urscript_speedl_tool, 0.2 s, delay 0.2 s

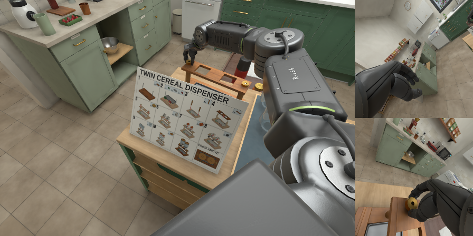R 57 451 694, 0 100 0, -40 0 92, 20, tips 5 22 104, 21 54 105, 10 56 105, -8 35 47, -18 35 42. L -556 178 184, -10 93 36, 1 36 -93, 16, tips 13 -25 105, 20 -53 105, 5 -54 106, -8 -34 55, -18 -33 50. Base. Head -33 52. Camera 633, 0 79 61, 100 0 0

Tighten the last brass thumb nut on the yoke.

speedl(in_tool([0.001, 0.002, -0.002, 0.00, 0.00, 0.63]), a=5) # right
rq_move(236) # right
set_thumb([0.004, -0.018, 0.012]) # right
set_index([0.001, 0.005, 0.005]) # right
set_middle([0.001, 0.008, 0.005]) # right
set_ring([-0.001, 0.005, 0.000]) # right
set_little([0.000, 0.000, 0.000]) # right
speedl(in_tool([0.000, 0.000, 0.000, 0.00, 0.00, 0.00]), a=5) # left
rq_move(202) # left
set_thumb([0.000, 0.000, 0.000]) # left
set_index([0.000, 0.000, 0.000]) # left
set_middle([0.000, 0.000, 0.000]) # left
set_ring([0.000, 0.000, 0.000]) # left
set_little([0.000, 0.000, 0.000]) # left
set_base([0.000, 0.000, 0.00])
set_head([0.00, 0.00])
